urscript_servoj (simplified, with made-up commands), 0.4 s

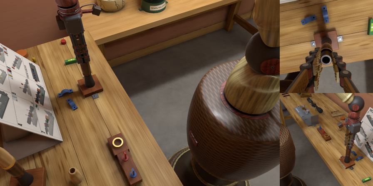R joints 35 15 28 86 0 52 -35, 514 -338 1040, -1 0 -100, 0 -100 0, 23. Torso joints 261. Camera 521 362 1632, -19 -60 -77, -95 32 -1
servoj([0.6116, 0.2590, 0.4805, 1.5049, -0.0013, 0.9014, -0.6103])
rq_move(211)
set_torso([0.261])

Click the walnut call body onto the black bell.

servoj([0.6107, 0.2768, 0.4946, 1.5042, -0.0014, 0.8717, -0.6093])
rq_move(232)
